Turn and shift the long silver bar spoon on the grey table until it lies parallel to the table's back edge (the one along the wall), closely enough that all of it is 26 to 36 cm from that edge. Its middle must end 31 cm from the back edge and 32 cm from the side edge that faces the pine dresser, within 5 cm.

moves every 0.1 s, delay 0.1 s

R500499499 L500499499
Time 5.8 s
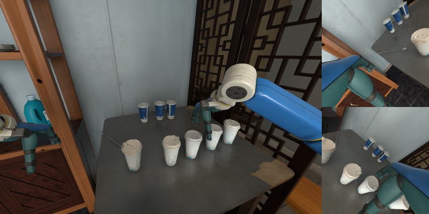C524 R538564349500600500480500598096t515488623i521606624m504606625e613554301 L408572323500600500520500402096t515512623i521394624m504394625e367566244

R500497499 L500496499
R501491499e500493500 L500491499e500492500
R501483499e500485500 L501483499e500485500
R501476499e500477500 L501476499e500477500
R500471498e499473501 L501470498e500474502
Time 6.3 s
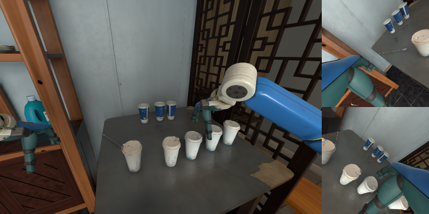C524 R538564349500600500480500598096t515488623i521606624m504606625e613554301 L408571323500600500520500402096t515512623i521394624m504394625e367565244

R500471498e498476502 L500471499e500475502
R500474499e498478502 L500474499e500478502
R500477500e499480501 L500478499e501481502
R501478499e500479500 L500478499e500480500
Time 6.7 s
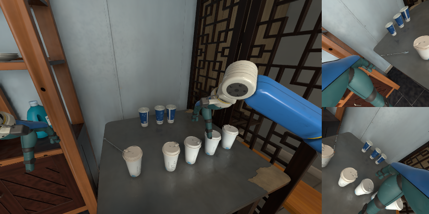C524 R538562349500600500480500598096t515488623i521606624m504606625e613553301 L408570323500600500520500402096t515512623i521394624m504394625e367564245

R501475499e500477501 L500475499e500477501
R500475498e500477500 L500475499e500476500
R500476499e499478501 L501476499e500478501
R500478499e500479501 L501477499e500479501
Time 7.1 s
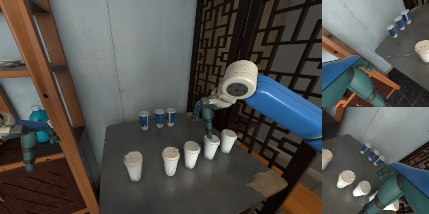C524 R538562349500600500480500598096t515488623i521606624m504606625e613552301 L408570323500600500520500402096t515512623i521394624m504394625e367564245

R500478499e500478500 L500477499e500478500
R501481499e501480499 L500481499e500480498
R501488499e501486499 L500488498e500486498
hold
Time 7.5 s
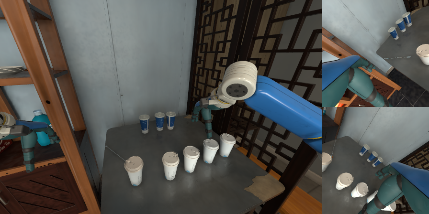C524 R538563349500600500480500598096t515488623i521606624m504606625e613554301 L408570323500600500520500402096t515512623i521394624m504394625e367565244

hold
hold
hold
hold
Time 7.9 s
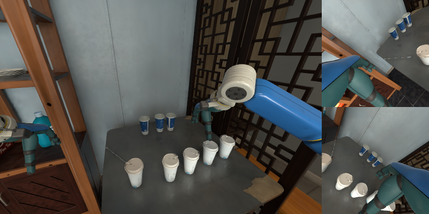C524 R538564349500600500480500598096t515488623i521606624m504606625e613554301 L408572323500600500520500402096t515512623i521394624m504394625e367566244

hold
B500498504
B499496512
B499492521
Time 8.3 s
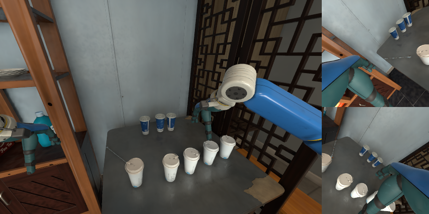C524 R538564349500600500480500598096t515488623i521606624m504606625e614554300 L408572323500600500520500402096t515512623i521394624m504394625e367566245

B498489529
L502498499 B498485538
B498483546
B498480552
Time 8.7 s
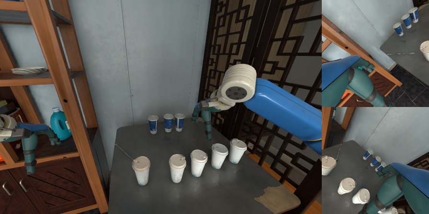C524 R539564349500600500480500598096t515488623i521606624m504606625e614554299 L408572323500600500520500402096t515512623i521394624m504394625e367566246

B497478560
B497475566
B497473570
B497471576
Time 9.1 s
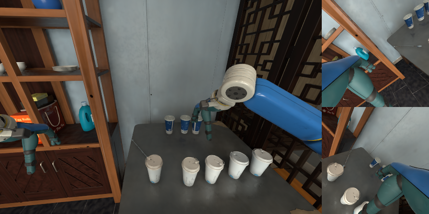C524 R539564349500600500480500598096t515488623i521606624m504606625e615554298 L408572323500600500520500402096t515512623i521394624m504394625e366566248

B497471579
B497469581
B497468583
B497468584
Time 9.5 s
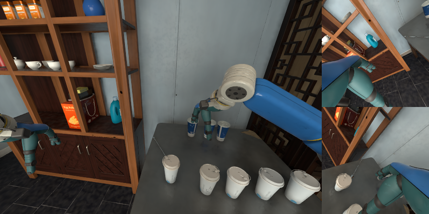C524 R538564350500600500480500598096t515488623i521606624m504606625e614554301 L408572323500600500520500402096t515512623i521394624m504394625e367566244

B497468585
B497469583
B497470581
B497470579
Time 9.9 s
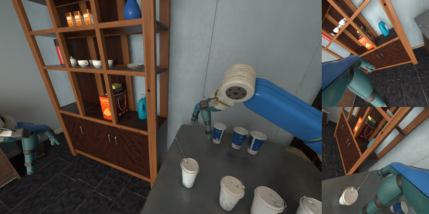C524 R538564350500600500480500598096t515488623i521606624m504606625e614554298 L408572323500600500520500402096t515512623i521394624m504394625e366566248

B497472575
B497474569
B497476563
B498478558
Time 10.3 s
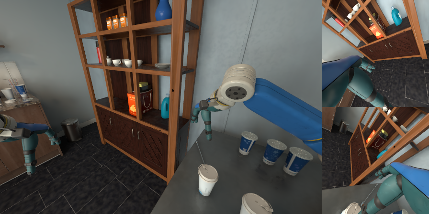C524 R538564350500600500480500598096t515488623i521606624m504606625e614554298 L408572323500600500520500402096t515512623i521394624m504394625e366566247

B498481552
B498483544
B498486536
B499490528
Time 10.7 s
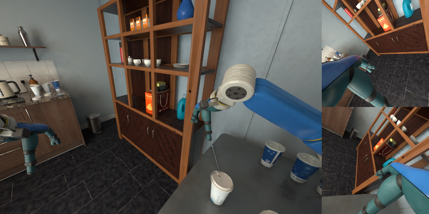C524 R538564349500600500480500598096t515488623i521606624m504606625e614554299 L408572323500600500520500402096t515512623i521394624m504394625e366566246

B499493519
B499496510
hold
R499498498
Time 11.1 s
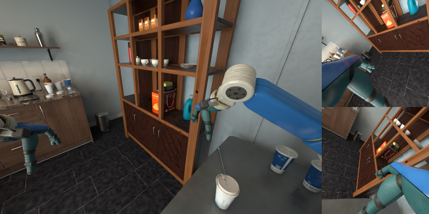C524 R538564349500600500480500598096t515488623i521606624m504606625e613554301 L408572323500600500520500402096t515512623i521394624m504394625e366566244

hold
hold
hold
hold
Rm500499500
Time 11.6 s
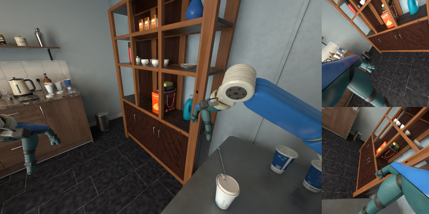C524 R538564349500600500480500598096t515488623i521606624m504606625e613554301 L408572323500600500520500402096t515512623i521394624m504394625e367566244

Ri498500500m500485500
Ri496500500m500453485
Ri495500500m501444465
Ri496500500m502456453
Rm502480463
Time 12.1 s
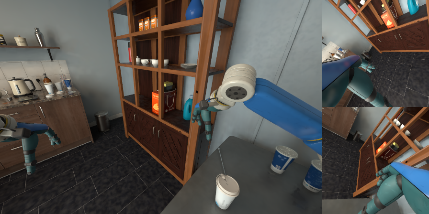C524 R538564349500600500480500598087t515488623i519605624m504575620e613554301 L408572323500600500520500402096t515512623i521394624m504394625e367566244

Rm501494481
hold
Rm500500498
R503502500500503500500t500511501i500484500
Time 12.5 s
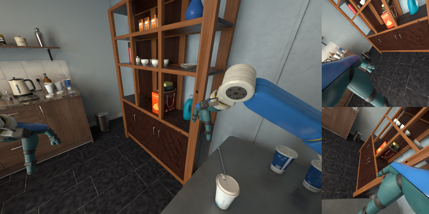C524 R538564349500600500480500598071t515488623i516605624m506543575e613554301 L408572323500600500520500402096t515512623i521394624m504394625e367566244

R508507503500509500500i500483499
R515513507500514500500t500513501i500485496
R521519511500518500500t500510497i500486483
R527525515500521500500t500511490i500489484
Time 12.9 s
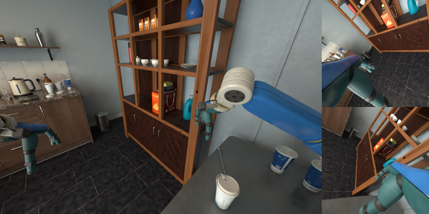C524 R541567351500600500490500600052t515499624i516588623m506544575e614555300 L408572323500600500520500402096t515512623i521394624m504394625e367566244

R532531518500523500500t501513483i501490488
R535534520501525500500t500510485i501491497
R537536520501527500500t501511490i502488500
R536536520501528500500t500511496i501490500
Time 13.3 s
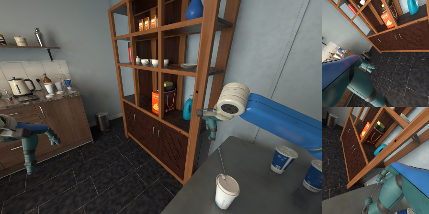C524 R553578358500600499521501598030t516514610i516574608m506544575e618558296 L408572323500600500520500402096t515512623i521394624m504394625e367566244

R536535520500528499500t501510499i501495500
R536536520500529499500t501510500i500497500
R536536520500530499500t501503501i500499500
R535537519500531500500t500500498i501493497m500500498
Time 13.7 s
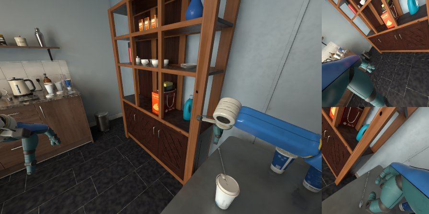C524 R567593366500600500556501583013t517526607i518565608m506544575e618563295 L408572323500600500520500402096t515512623i521394624m504394625e367566244

R533538519501531500500t500498500i500499500m500500499
R532540518501531499500t500502499i500499499
R530542516500530499500t501508498i501494498m500500499
R528544515500530499500t501503500i500502500m500500501e483521513
